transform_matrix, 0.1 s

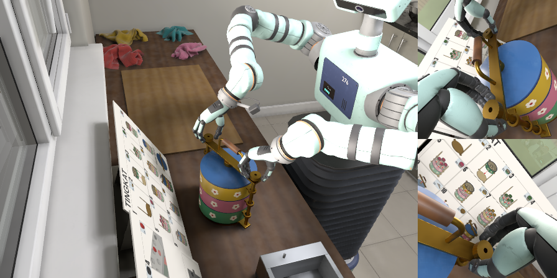R 551 73 213, 0 0 -100, 100 4 0, 27, tips 11 19 104, 18 59 105, 3 59 106. L 475 246 212, 0 0 -100, -75 66 0, 27, tips 13 -19 105, 19 -60 105, 4 -59 105. Base. Camera 777 778 796, -24 -75 -62, -96 26 5
right matrix: -0.041 0.999 -0.004 0.551 0.999 0.041 -0.004 0.073 -0.003 -0.004 -1.000 0.213; gripper: 0.027; thumb: 0.011 0.019 0.104; index: 0.018 0.059 0.105; middle: 0.003 0.059 0.106
left matrix: -0.662 -0.750 -0.003 0.475 -0.750 0.662 -0.004 0.246 0.005 0.000 -1.000 0.212; gripper: 0.027; thumb: 0.013 -0.019 0.105; index: 0.019 -0.060 0.105; middle: 0.004 -0.059 0.105
base: 0.000 0.000 0.000

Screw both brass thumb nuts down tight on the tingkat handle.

right matrix: -0.415 0.910 -0.009 0.551 0.910 0.415 0.000 0.072 0.004 -0.008 -1.000 0.213; gripper: 0.035; thumb: 0.012 0.015 0.104; index: 0.018 0.062 0.105; middle: 0.004 0.064 0.105
left matrix: -0.346 -0.938 -0.008 0.474 -0.938 0.346 -0.006 0.245 0.008 0.005 -1.000 0.212; gripper: 0.035; thumb: 0.013 -0.015 0.105; index: 0.019 -0.063 0.105; middle: 0.004 -0.063 0.105
